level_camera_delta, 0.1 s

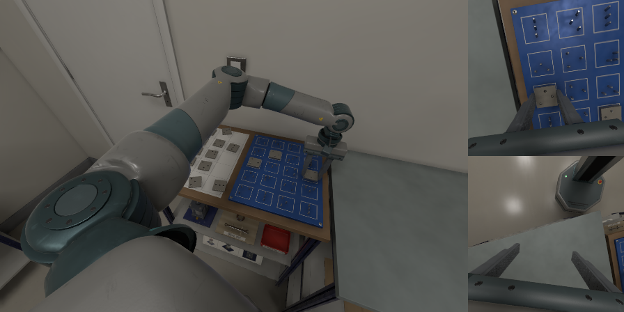R 569 328 15, 0 100 0, -72 0 69, 128. L 309 548 454, 0 100 0, -94 0 33, 49. Base. Head 44 44. Camera 578, 0 70 71, 100 0 0

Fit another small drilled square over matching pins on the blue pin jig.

R500500500500500500500 L500505499500500500515 B500500500
